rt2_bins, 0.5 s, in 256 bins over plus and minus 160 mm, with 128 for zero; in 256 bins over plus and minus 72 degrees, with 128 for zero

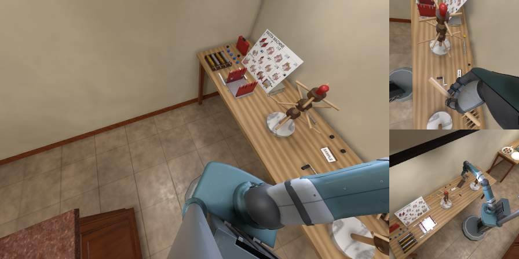R 427 -418 1316, -63 4 -77, 77 2 -63, 6, tips 16 36 124, 23 58 125, 7 57 125. Base. Camera -7 200 1737, 38 19 -90, 45 -89 0

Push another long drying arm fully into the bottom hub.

0 127 128 129 128 128 128 255 128 128 128 128 128 128 128 128 128 66 126 135
